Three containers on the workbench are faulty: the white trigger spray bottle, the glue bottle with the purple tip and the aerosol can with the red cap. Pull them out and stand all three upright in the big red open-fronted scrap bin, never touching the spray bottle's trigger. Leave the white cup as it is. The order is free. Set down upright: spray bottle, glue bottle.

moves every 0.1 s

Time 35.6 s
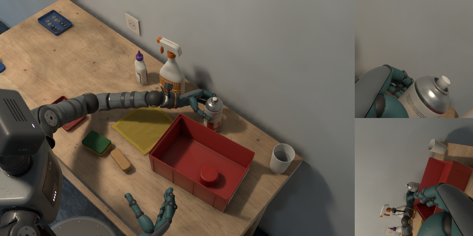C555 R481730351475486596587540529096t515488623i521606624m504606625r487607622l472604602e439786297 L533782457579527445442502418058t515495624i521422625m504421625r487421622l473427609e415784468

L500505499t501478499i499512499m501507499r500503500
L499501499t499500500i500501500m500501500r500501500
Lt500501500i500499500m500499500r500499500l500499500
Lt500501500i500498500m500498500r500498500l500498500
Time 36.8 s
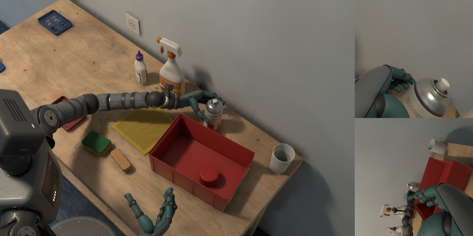C555 R481730351475486596587540529096t515488623i521606624m504606625r487607622l472604602e439786297 L533782457579527445442501418084t515503624i521403626m504404626r487403622l472403606e415784467

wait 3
R499499499
R499495499e501495500 L499494499e502493501
R499487499e501487500 L499486499e502485501
R498479499e501480500 L498478500e502480500
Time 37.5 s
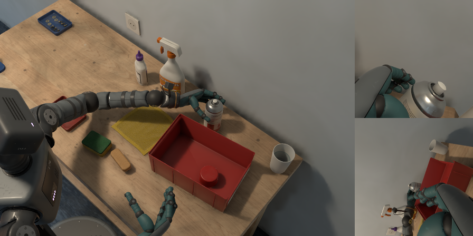C555 R481727351474486596587539529096t515488623i521606624m504606625r487607622l472604602e439783296 L533780457579527445442501418084t515503624i521403626m504404626r487403622l472403606e415781468

R498476499e502477500 L498475499e502478500
R498476500e503477500 L499475499e503478500
R499479500e502479501 L499479499e503480499
R499485499e498483502 L499485499e501482498
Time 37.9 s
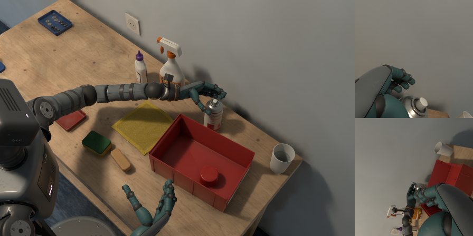C555 R481716351475486596587540529096t515488623i521606624m504606625r487607622l472604602e440773296 L533769457579527445442501418084t515503624i521403626m504404626r487403622l472403606e415772468

R499493499e497491502 Le501489497
hold
hold
hold
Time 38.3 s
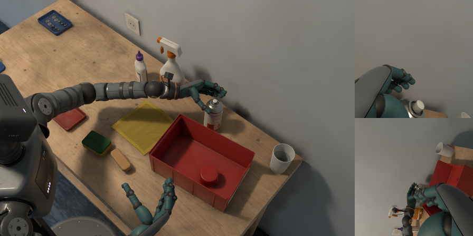C555 R481715351475486596587540529096t515488623i521606624m504606625r487607622l472604602e439771297 L533768457579527445442501418084t515503624i521403626m504404626r487403622l472403606e415769468

hold
L493487503501500501500t500501500m500499500r501499500l500499500
L488476505502501502500
L484468503505503504500
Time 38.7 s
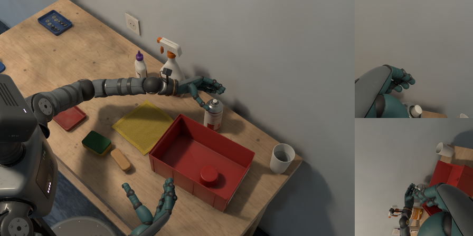C555 R481715351474486596587540529096t515488623i521606624m504606625r487607622l472604602e439771297 L531763458578529445442501419085t515504624i521403626m504403626r488402622l472402606e413766471

L482464498508504507500
L484468487510505509500
L487477475511506511500
L490487463512507511500
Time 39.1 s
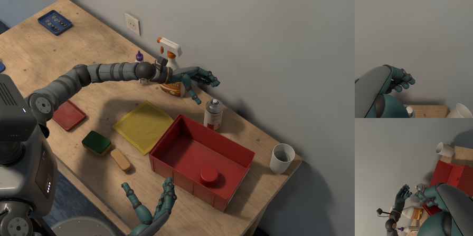C555 R481715351475486596587539529096t515488623i521606624m504606625r487607622l472604602e439771297 L524750453569547445436505424086t515504624i521403626m504403626r488402622l472402606e414754477

L493494456512507511500
L495501454512507511500
L495507455512507510500
L495511457511507510500
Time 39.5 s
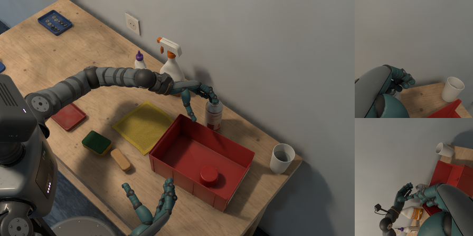C555 R481715351475486596587540529096t515488623i521606624m504606625r487607622l472604602e439771297 L521752434554567449427507432086t515504624i521403626m504403626r488402622l472402606e425753472

L496513458511507511500
L495516457511507511500
L495518456511507510500e527497476
L497520458511507510500e526496474
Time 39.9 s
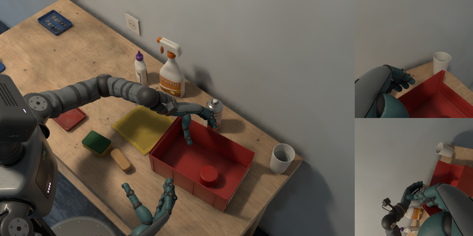C555 R481715351475486596587540529096t515488623i521606624m504606625r487607622l472604602e439771297 L518759415536583457419505441086t515504624i521403626m504403626r488402622l472402606e437753462

L500522464511507510500
L507526477511507510500
L514528489511507510500
L515529496507506507500
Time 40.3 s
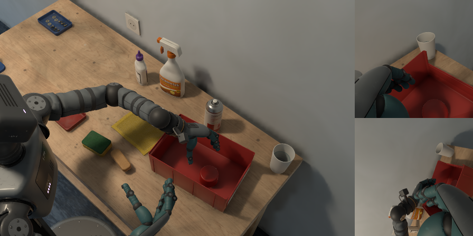C555 R481715351475486596587539529096t515488623i521606624m504606625r487607622l472604602e439771297 L521771404518594470413501451086t515504624i521403626m504403626r488402622l472402606e445752451

L511527498504503503500
L504516500502501501500
hold
hold
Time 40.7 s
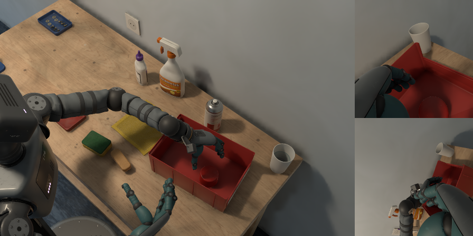C555 R481715351475486596587539529096t515488623i521606624m504606625r487607622l472604602e439771297 L524779404514595473411500454086t515504624i521403626m504403626r488402622l472402606e446753449

hold
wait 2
L499500501
L499500502
hold
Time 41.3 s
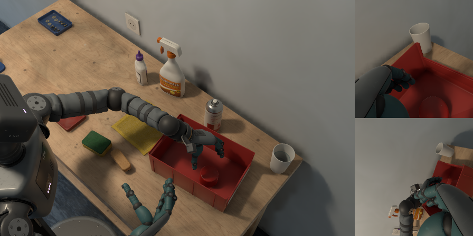C555 R481715351475486596587540529096t515488623i521606624m504606625r487607622l472604602e439771297 L524779404514595473411500454086t515504624i521403626m504403626r488402622l472402606e446753449

hold
hold
L500510497
L502520494
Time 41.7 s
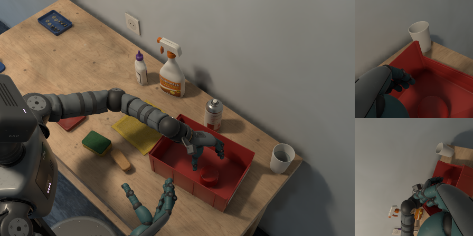C555 R481715351475486596587539529096t515488623i521606624m504606625r487607622l472604602e439771297 L525782404514595473411500454086t515504624i521403626m504403626r488402622l472402606e446754448

L503525492
L503526492499500499500t500497500i500501500m500502500r500501500l500502501
L503523493t500496501m500500499r500504500l500503501
L502519494t500487502i500505501m500503500
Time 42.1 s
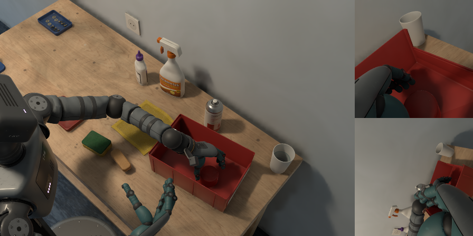C555 R481715351475486596587540529096t515488623i521606624m504606625r487607622l472604602e439771297 L527793400514595472411500454081t515501625i521404626m504404625r488405622l473405607e445759445

L501514496t500498500i500503500e502502495
L500510497t500493500i500503500m500503500
L500504499t500506499i500498499m500501500
Lt500498500i500501500m500502500
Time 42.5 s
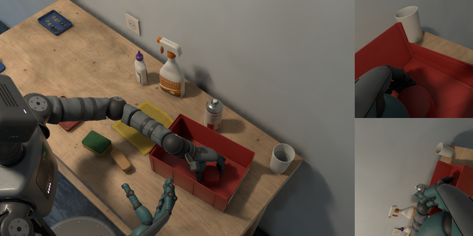C555 R481715351475486596587539529096t515488623i521606624m504606625r487607622l472604602e439771297 L527797399515595472411500454075t515497625i521407626m504407625r488406622l472405607e445760444

Lt500504499i500499500m500499500l500502501
Lt500501499i500501500m500502500r499502500l500509502
Lt500498500i500503500m500505500r499504500l500511502
Lt500496500l500509501
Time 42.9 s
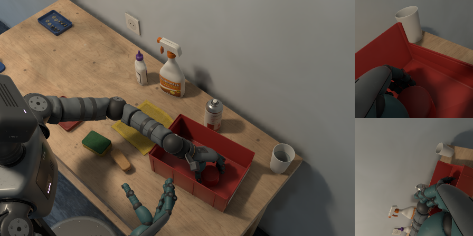C555 R481715351475486596587539529096t515488623i521606624m504606625r487607622l472604602e439771297 L527797399515595472411500454071t515496625i521409626m504411625r487409622l473415609e445760444

Lt500495500i500503500m500505500r500504500l500506500
Li500503500m500505500r500504500l500506500
Lt500496500i500503500m500505500r500504500l500506500
Lt500501500i500503500m500501500r500505500l500506500
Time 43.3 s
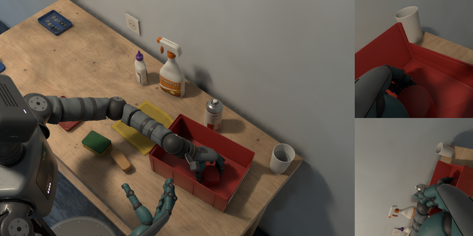C555 R481715351475486596587539529096t515488623i521606624m504606625r487607622l472604602e439771297 L527797399515595472411500454064t515493625i521413626m504415626r487414622l473423609e445760444

Li500503500r500504500l500506500
Li500503500r500505500l500506500
Li500503500r500505500l500505500
Li500504500r500505500l500505500
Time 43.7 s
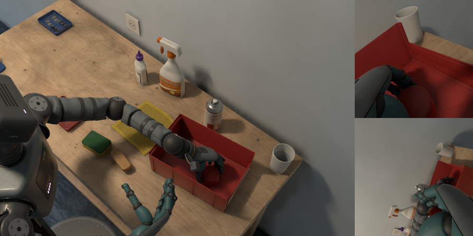C555 R481715351475486596587539529096t515488623i521606624m504606625r487607622l472604602e439771297 L527797399515595472411500454064t515494625i521416626m504415626r487420622l472430609e445760444

Lr500505500l500505500
Lt500495500i500501500m500501500r500500499l500489500
Lt501483499i500505499m500504499l500486500
Lt501472497i500511499m500507499
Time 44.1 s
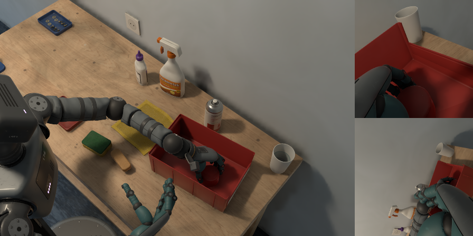C555 R481715351475486596587539529096t515488623i521606624m504606625r487607622l472604602e439771297 L527797399515595472411500454060t515491624i521417625m504415625r487421621l472421609e445760444

Lt501471496i500515498m500509498r500499500
Lt501471495i500519497m500513498
Li500520497r500504501l500503500
hold
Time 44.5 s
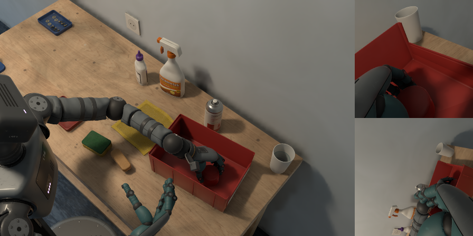C555 R481715351475486596587539529096t515488623i521606624m504606625r487607622l472604602e439771297 L527797399515595472411500454055t515488624i521419625m504417625r487423622l472421609e445760444

Lt502472495i499518498l500503500
Lr501504499
hold
L498493500
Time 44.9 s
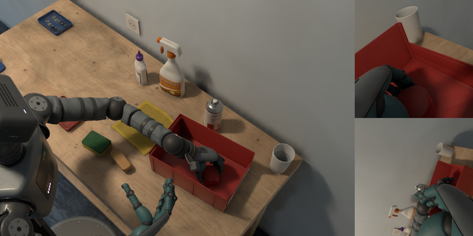C555 R481715351475486596587539529096t515488623i521606624m504606625r487607622l472604602e439771297 L527797399515595472411500454055t515489625i521419625m504418625r488425622l472422609e445760444

L498485501
L499476502
L498468503
L497460508
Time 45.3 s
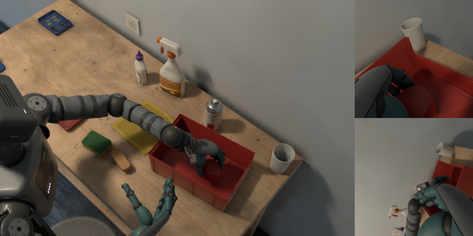C555 R481715351475486596587539529096t515488623i521606624m504606625r487607622l472604602e439771297 L527785400515595472411500454055t515489625i521419625m504418625r488425621l472422609e447756445

L497456515
L498457525499499500500
L499461533
L501466540500500500500e496480518
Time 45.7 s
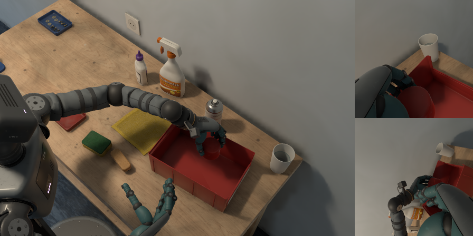C555 R481715351474486596587539529096t515488623i521606624m504606625r487607622l472604602e439771297 L527766412515595472412500453055t515489625i521419625m504418625r488425621l472422609e447748450

L503471543
L504476545
L504478547501500500500
L504479548
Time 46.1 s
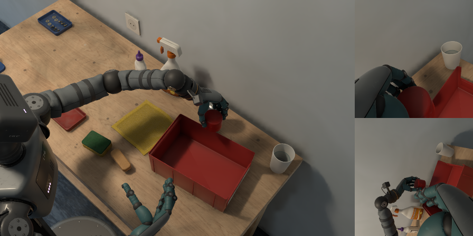C555 R481715351475486596587540529096t515488623i521606624m504606625r487607622l472604602e439771297 L529756433515595473412500453055t515489625i521419625m504418625r488425621l472422609e444741458

L505482547501500501500
L506489546
L507497542
L505504533500500499500
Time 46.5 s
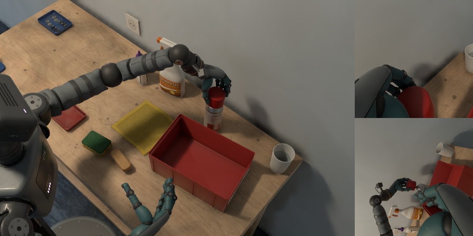C555 R481715351475486596587540529096t515488623i521606624m504606625r487607622l472604602e439771297 L533752452514595473412499453055t515489625i521419625m504418625r488425621l472422609e443736460

L503508522
L501506511
hold
hold
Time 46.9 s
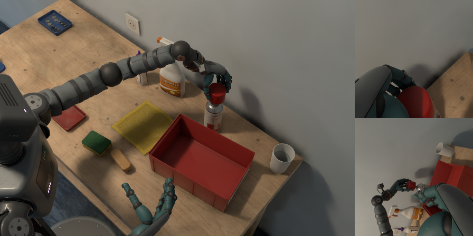C555 R481715351475486596587540529096t515488623i521606624m504606625r487607622l472604602e439771297 L534754457514595473411500453055t515489625i521419625m504418625r488425621l472422609e443736461

hold
hold
L498500498
hold
hold
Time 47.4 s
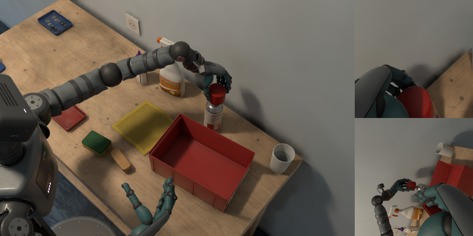C555 R481715351475486596587540529096t515488623i521606624m504606625r487607622l472604602e439771297 L533755456514595473412500453055t515489625i521419625m504418625r488425621l472422609e443736461

hold
L498501498t502467493i499519497m501511498r500503500
L497503498t502466492i499520497
L497505498
L497508497t502466492
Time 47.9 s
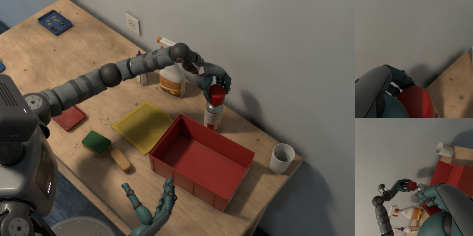C555 R481715351475486596587540529096t515488623i521606624m504606625r487607622l472604602e439771297 L533756456514595473412500453054t516488624i520419625m504418625r487425622l472422609e442737461

L497511498
L498512499
L498511499
L498510500
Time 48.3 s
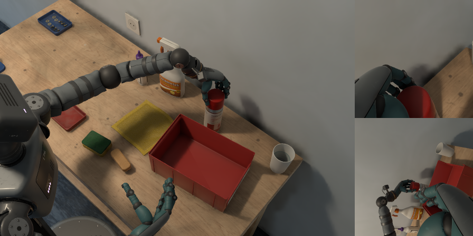C555 R481715351475486596587540529096t515488623i521606624m504606625r487607622l472604602e439771297 L533761455514595473412500453056t516489625i521419626m504417625r487424622l472422609e441740462

L499508500
L499506499r500502499
L498505499
L498504499e500499500
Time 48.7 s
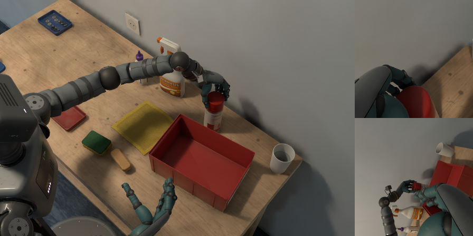C555 R481715351475486596587540529096t515488623i521606624m504606625r487607622l472604602e439771297 L533765455514595473412500453057t516490624i521418626m504417625r487424622l472422609e440742462

L499503499
L499504500
L498506499
L498507499
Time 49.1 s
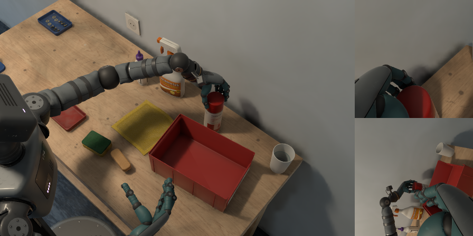C555 R481715351475486596587539529096t515488623i521606624m504606625r487607622l472604602e439771297 L533765455515595473412501453058t516490624i521418626m504416625r487424621l472422609e440742463

L499508500
hold
Lt499463492m501513498r501503500
hold
L498505499
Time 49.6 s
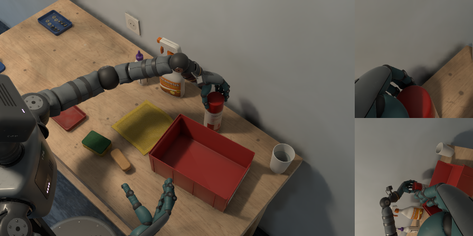C555 R481715351475486596587539529096t515488623i521606624m504606625r487607622l472604602e439771297 L533765455515595473412501453058t517490624i521418626m504417625r487424621l472422609e440742463

L498502499
L498500499
L498498499
L498496500
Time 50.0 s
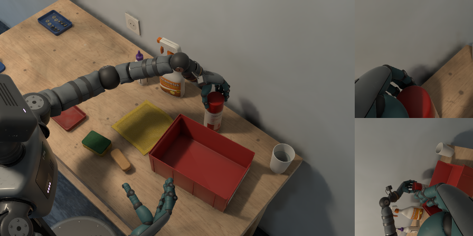C555 R481715351475486596587540529096t515488623i521606624m504606625r487607622l472604602e439771297 L533765455514595473412500453058t515490624i521418626m504416626r487423622l472422609e440742463

L498495500
hold
L498498499
hold
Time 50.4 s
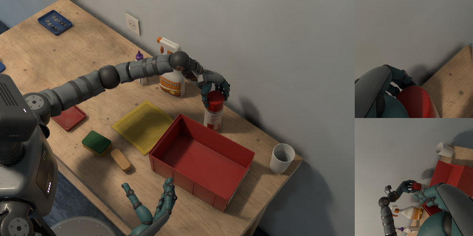C555 R481715351475486596587539529096t515488623i521606624m504606625r487607622l472604602e439771297 L533764455514595473412500453058t515490624i521418626m504416626r487423622l472422609e440741463

hold
L499502499
L499504499
L498505499
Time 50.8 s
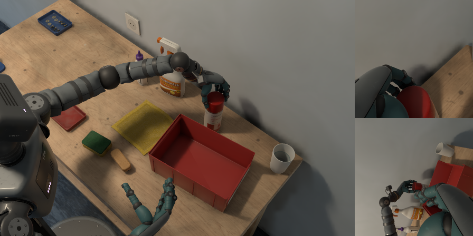C555 R481715351475486596587540529096t515488623i521606624m504606625r487607622l472604602e439771297 L533765455514595473412500453058t515490624i521418626m504416626r487423622l472422609e440742463

L498505500
L498507500
L498509500
L498511500
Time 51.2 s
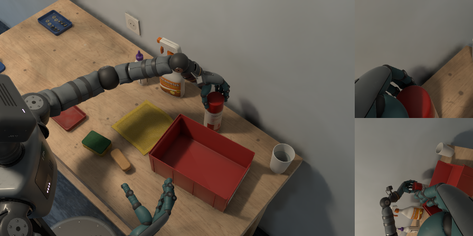C555 R481715351475486596587539529096t515488623i521606624m504606625r487607622l472604602e439771297 L533765455515595473412501453058t515490624i521418626m504416626r487423622l472422609e440742463

L499512500
L499512500
hold
hold
L498508500
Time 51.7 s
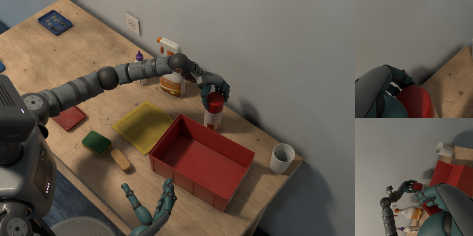C555 R481715351474486596587539529096t515488623i521606624m504606625r487607622l472604602e439771297 L533766455515595473412501453058t515490624i521418626m504417625r487424622l472422609e440742463

L498504500
L498502500
L498499500
L498498500
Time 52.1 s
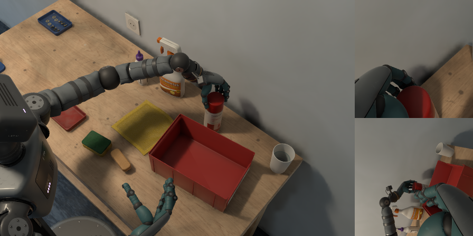C555 R481715351475486596587540529096t515488623i521606624m504606625r487607622l472604602e439771297 L533765455514595473412500453058t515490624i521418626m504416626r487423622l472422609e440742463

L498497500
L498496499t502463492r501504499
L498495499
R498500499
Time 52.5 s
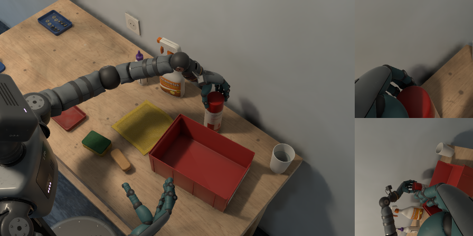C555 R481715351475486596587540529096t515488623i521606624m504606625r487607622l472604602e439771297 L533765455514595473412500453058t515490624i521418626m504416626r487423622l472422609e440742463

hold
hold
hold
L498500499t503461491i498522496m501514497
L498501499
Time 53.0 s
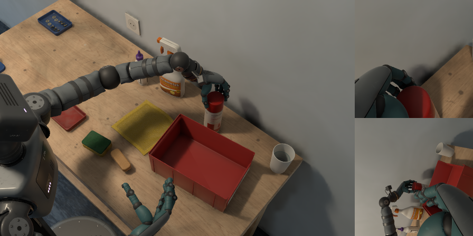C555 R481715351475486596587540529096t515488623i521606624m504606625r487607622l472604602e439771297 L533765455514595473412500453058t515490624i521418626m504416626r487423622l472422609e440742463

L498501500
L499500500t502470494i499517497m500511498r501503499
L499500499t500490500i500506500m500504500r500501500
Lt499500500i500499500m500499500r500499500l500499500
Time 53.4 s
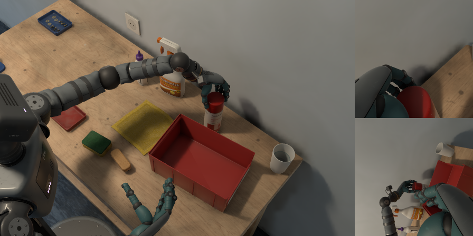C555 R481715351475486596587539529096t515488623i521606624m504606625r487607622l472604602e439771297 L533765455514595473412500453060t516492625i521418626m504416626r487424621l472422609e440742463

Lt499501500i500499500m500498500r500498500l500498500
Lt500501500i500498500m500498500r500497500l500497500
Lt500501500i500498500m500498500r500497500l500497500
Lt500505500i500494500m500495500r500493500l500493500
Lt499510500i500490500m500490500r500485500l500488499
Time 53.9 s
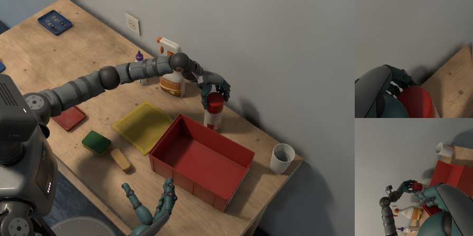C555 R481715351475486596587540529096t515488623i521606624m504606625r487607622l472604602e439771297 L533765455514595473412500453067t516495624i521414626m504412626r487419622l472417609e440742463

Lt499513500i500486500m500486500r500482500l500486497
Lr501486500l500490497
Lt500503499m500496499l500492497
Lt500499500
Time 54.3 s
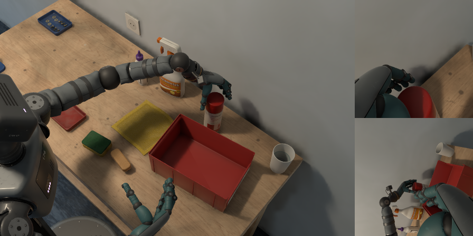C555 R481715351475486596587540529096t515488623i521606624m504606625r487607622l472604602e439771297 L533765455514595473412500453093t515508624i521400626m504399625r488400622l472402606e440742463

Lr500499500
L497499500499497498500
L497499501497494496500
L497499501495491494500
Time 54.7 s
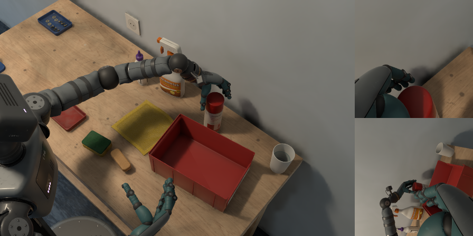C555 R481715351474486596587540529096t515488623i521606624m504606625r487607622l472604602e439771297 L533765455518594472414501449092t515507624i521400626m504400625r488399622l473401605e439743464

L496500502494489493500
L496502502493488492500
L496504501493488492500
L496505501493488492500
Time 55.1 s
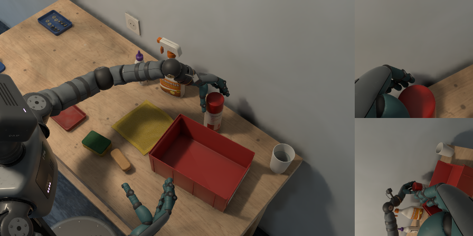C555 R481715351474486596587540529096t515488623i521606624m504606625r487607622l472604602e439771297 L532766456534588467425505434092t515507624i521400626m504400625r488399622l473401605e433748467

L497507501494488492500
L497509500494488492500e492510503
L497509500493488492500
L497510500493487492500
